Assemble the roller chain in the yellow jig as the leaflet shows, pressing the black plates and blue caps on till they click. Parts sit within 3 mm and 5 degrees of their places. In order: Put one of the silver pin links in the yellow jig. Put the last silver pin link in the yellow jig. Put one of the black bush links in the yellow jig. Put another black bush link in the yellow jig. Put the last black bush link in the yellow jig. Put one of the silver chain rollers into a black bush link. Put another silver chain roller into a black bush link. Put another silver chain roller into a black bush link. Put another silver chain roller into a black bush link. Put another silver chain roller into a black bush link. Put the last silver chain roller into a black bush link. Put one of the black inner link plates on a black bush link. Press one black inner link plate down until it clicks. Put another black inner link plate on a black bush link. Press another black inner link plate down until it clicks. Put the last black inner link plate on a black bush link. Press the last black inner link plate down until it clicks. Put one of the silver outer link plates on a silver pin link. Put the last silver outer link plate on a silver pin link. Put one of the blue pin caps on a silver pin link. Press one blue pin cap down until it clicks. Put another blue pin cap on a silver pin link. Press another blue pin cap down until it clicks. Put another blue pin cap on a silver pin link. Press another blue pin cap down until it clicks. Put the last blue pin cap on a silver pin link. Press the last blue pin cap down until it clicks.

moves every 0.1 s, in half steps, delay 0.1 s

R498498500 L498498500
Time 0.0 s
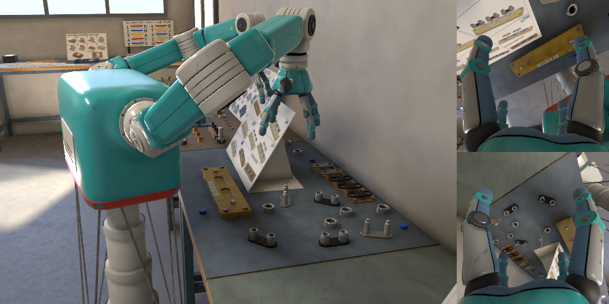C520 R537563475501600501453500588126t500427623i572500623m500572623r428500623e497527416 L520567575500600500546500411126t500573623i573500623m500427623r427500623e471533624

R498494500 L498494500
R498482498e502488498 L498482500e500484500
R498468498e502474498 L498468498e498468498
R498458498e498460500 L498456498e498458498
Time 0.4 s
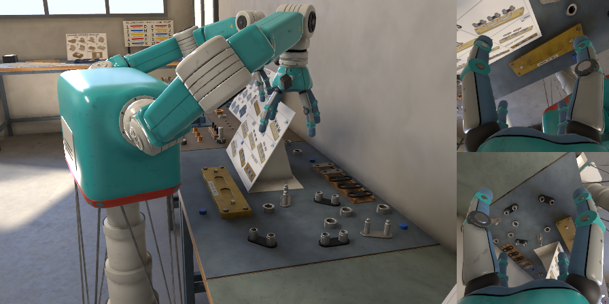C520 R537560475501600501453499588126t500427623i572500623m500572623r428500623e497525416 L520565575500600500546500411126t500573623i573500623m500427623r427500623e470531624

R498448500e494450504 L498448500e498454496
R498446500e494450504 L498448500e498454496
R498454500e496456502 L500454498e498460498
R500460500e498460500 L500458498e500462498
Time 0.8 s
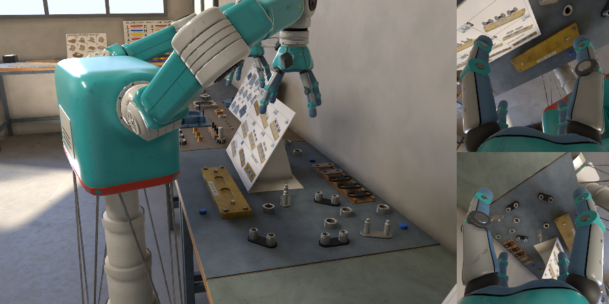C520 R536550475501600501453500588126t500427623i572500623m500572623r428500623e496515417 L520555575500600500546500411126t500573623i573500623m500427623r427500623e470521623

R500460500e500460500 L500458500e500462500
R498460500e500460498 L498460500e500460500
R498458500e500458498 L498458498e498458500
R500456498e500458500 L498458498e500458500
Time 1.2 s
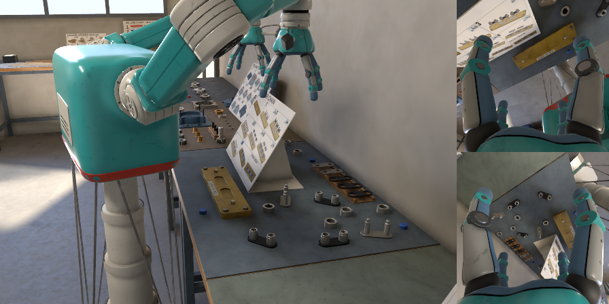C520 R536541475501600501453500588126t500427623i572500623m500572623r428500623e496506417 L520546575500600500546500411126t500573623i573500623m500427623r427500623e470513623

R500456498e500458500 L498458500e500460500
R498458500e500460500 L498458500e500460500
R498462500e502464498 L500462500e500462502
R498474500e504472496 L500474500e500470504
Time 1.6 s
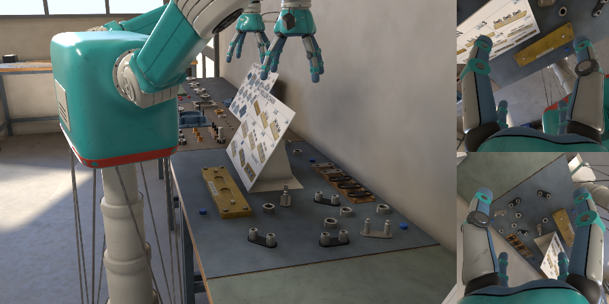C520 R537532475501600501453500588126t500427623i572500623m500572623r428500623e496497417 L520537575500600500546500411126t500573623i573500623m500427623r427500623e470503623

R498488500 L498488498
hold
hold
hold
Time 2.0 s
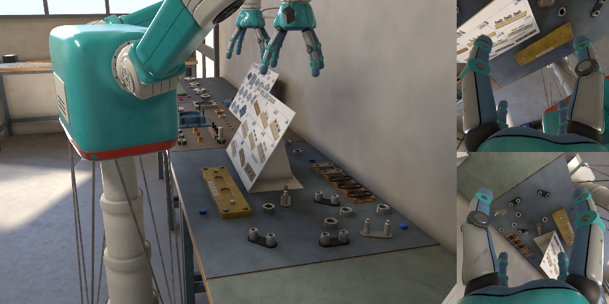C520 R537530475500600501453500588126t500427623i572500623m500572623r428500623e496493417 L520535575500600500546500411126t500573623i573500623m500427623r427500623e470500623

hold
E502501
E519510
E546526
E572541
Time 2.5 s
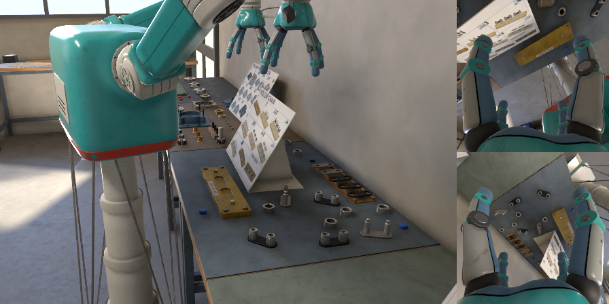C520 R537530475501600501453500588126t500427623i572500623m500572623r428500623e496493417 L520535575500600500546500411126t500573623i573500623m500427623r427500623e470500623

E582546
E568538
hold
hold
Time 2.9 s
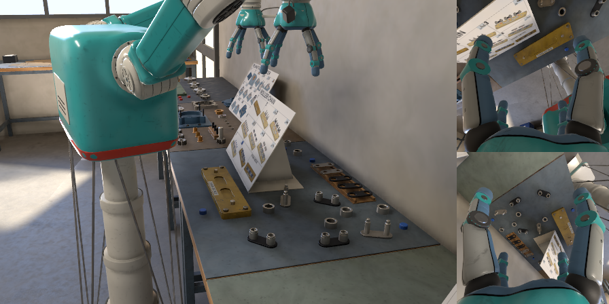C520 R537530475501600501453500588126t500427623i572500623m500572623r428500623e496493417 L520535575500600500546500411126t500573623i573500623m500427623r427500623e470500623

hold
hold
hold
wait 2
L484516510500496500500
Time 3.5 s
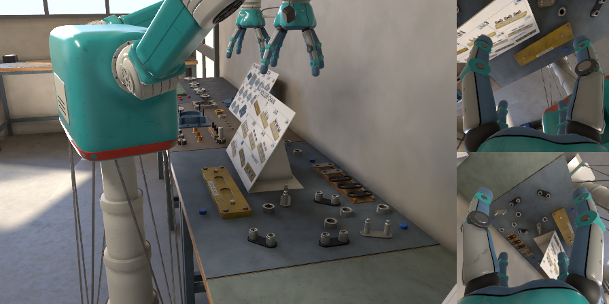C520 R537530475501600501453500588126t500427623i572500623m500572623r428500623e496493417 L520535575500600500546500411126t500573623i573500623m500427623r427500623e470499623

L468538521500492500500
L453556533500488500500
L445566539500486500500
L441572539500486500500
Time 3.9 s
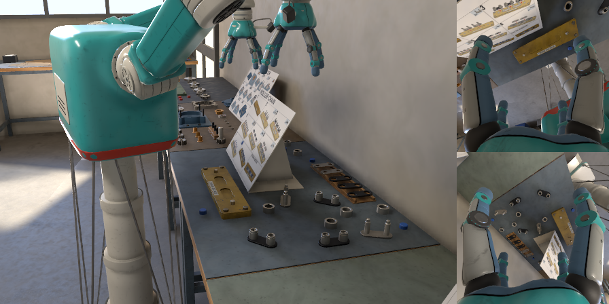C520 R537530475501600501453500588126t500427623i572500623m500572623r428500623e496493417 L513545580501600500552500415126t500573623i573500623m500427623r427500623e467503632

R499498497 L441574539500486500500
L440574541499484502500
L440574541499484502500
L440574541500486500500
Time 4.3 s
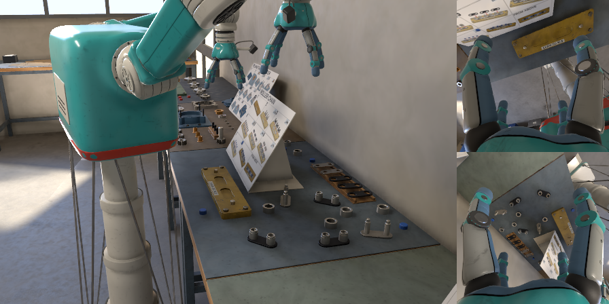C520 R537530475500600501453499588126t500427623i572500623m500572623r428500623e496493417 L500561589500600500562500421126t500573623i573500623m500427623r427500623e461511647

L444572542500486500500
L447572546500486500500
L448574548500486500500
L451574551499484502500
